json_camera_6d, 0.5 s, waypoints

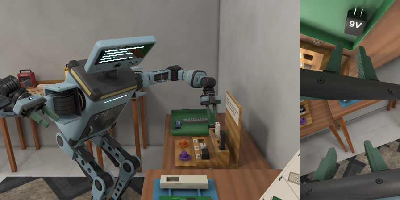R -366 77 933, 80 60 -5, -27 29 -92, 50. L 373 99 1514, 9 99 -14, 99 -8 10, 25. Base. Camera 643, -5 -96 -29
{"right": {"position": [-0.366, 0.077, 0.933], "rotation": [0.537, -0.749, -0.389, -0.269, 0.286, -0.920], "gripper": 0.050}, "left": {"position": [0.373, 0.099, 1.514], "rotation": [-0.084, 0.146, 0.986, 0.992, -0.077, 0.096], "gripper": 0.025}, "base": [0.000, 0.000, 0.000]}

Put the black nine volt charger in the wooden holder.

{"right": {"position": [-0.366, 0.077, 0.933], "rotation": [0.537, -0.749, -0.389, -0.269, 0.285, -0.920], "gripper": 0.050}, "left": {"position": [0.376, 0.138, 1.524], "rotation": [-0.104, 0.147, 0.984, 0.990, -0.082, 0.116], "gripper": 0.014}, "base": [0.000, 0.000, 0.000]}
